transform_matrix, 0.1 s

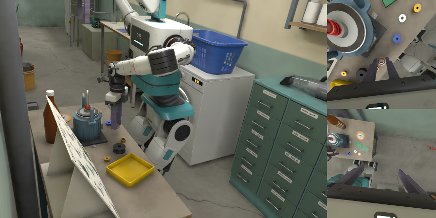R 340 -278 1206, 0 0 -100, 0 -100 0, 128. L 315 184 826, 0 0 -100, -71 -71 0, 31. Base. Camera 699 1192 1432, -47 -77 -43, -87 48 11
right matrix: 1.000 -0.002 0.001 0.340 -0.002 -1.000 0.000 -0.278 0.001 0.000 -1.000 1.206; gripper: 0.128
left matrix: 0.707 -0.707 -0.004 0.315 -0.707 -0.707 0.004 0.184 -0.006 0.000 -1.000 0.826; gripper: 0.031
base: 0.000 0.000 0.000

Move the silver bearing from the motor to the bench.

right matrix: 1.000 -0.002 0.000 0.340 -0.002 -1.000 0.000 -0.278 0.000 0.000 -1.000 1.206
left matrix: 0.714 -0.700 -0.001 0.313 -0.700 -0.714 -0.002 0.183 0.001 0.002 -1.000 0.799; gripper: 0.000
